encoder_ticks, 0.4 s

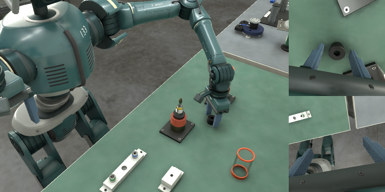R joints 146 72 -101 129 -49 111 -118, 257 -282 343, 0 0 -100, 0 -100 0, 110. L joints 99 57 -122 96 -88 65 88, 461 331 22, -1 1 -100, -78 63 1, 56. Torso joints 415. Base. Camera 707 -419 767, -46 61 -65, 80 60 0
3706,2872,895,3511,1487,3313,709,110,3170,2693,659,3139,1051,2792,3054,56,415,0,0,2048

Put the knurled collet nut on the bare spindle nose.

3706,2872,895,3511,1487,3312,710,110,3161,2691,658,3136,1046,2782,3054,56,415,0,0,2048
